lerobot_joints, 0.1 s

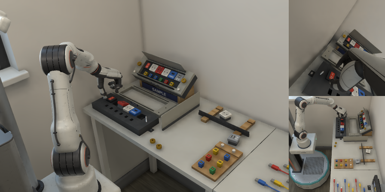R joints -46 13 108 -58 47 65, 542 373 82, 4 0 -100, 100 -1 4, 31, tips 22 30 177, 21 104 178, 9 61 105, -14 57 91, -31 56 82. Torso joints 385. Base. Camera -303 -835 929, 57 64 -52, 71 -70 -8
{"j1.pos": -46.2, "j2.pos": 12.6, "j3.pos": 107.8, "j4.pos": -57.9, "j5.pos": 46.7, "j6.pos": 65.3, "grip.pos": 23, "thumb_x.pos": 21.6, "thumb_y.pos": 29.7, "thumb_z.pos": 176.7, "index_x.pos": 21.4, "index_y.pos": 103.6, "index_z.pos": 177.7, "middle_x.pos": 8.6, "middle_y.pos": 61.3, "middle_z.pos": 104.6, "ring_x.pos": -14.0, "ring_y.pos": 57.4, "ring_z.pos": 91.1, "little_x.pos": -30.7, "little_y.pos": 56.5, "little_z.pos": 81.8, "t1.pos": 385.5, "forward.pos": 0.0, "left.pos": 0.0, "turn_left.pos": 0.0}

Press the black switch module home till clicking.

{"j1.pos": -46.6, "j2.pos": 13.3, "j3.pos": 109.6, "j4.pos": -71.6, "j5.pos": 44.2, "j6.pos": 78.8, "grip.pos": 23, "thumb_x.pos": 21.7, "thumb_y.pos": 29.8, "thumb_z.pos": 176.7, "index_x.pos": 21.1, "index_y.pos": 103.4, "index_z.pos": 177.6, "middle_x.pos": 8.5, "middle_y.pos": 61.4, "middle_z.pos": 104.9, "ring_x.pos": -14.0, "ring_y.pos": 57.5, "ring_z.pos": 93.2, "little_x.pos": -29.8, "little_y.pos": 56.3, "little_z.pos": 83.1, "t1.pos": 385.3, "forward.pos": -0.1, "left.pos": 0.0, "turn_left.pos": 0.0}
